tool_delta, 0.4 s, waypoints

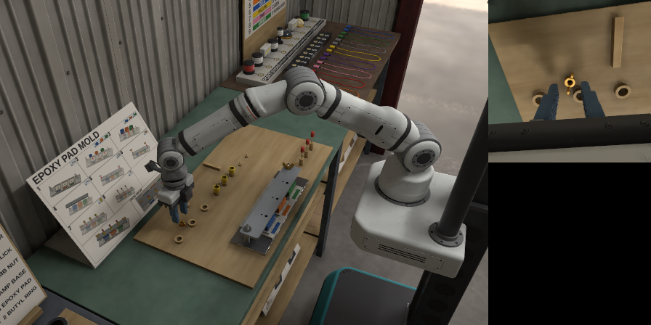R -191 930 919, 1 100 0, 48 -1 88, 31. Base. Camera 986, 0 63 78, 100 0 0

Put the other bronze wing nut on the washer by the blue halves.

R499501530501500500500 B500500500
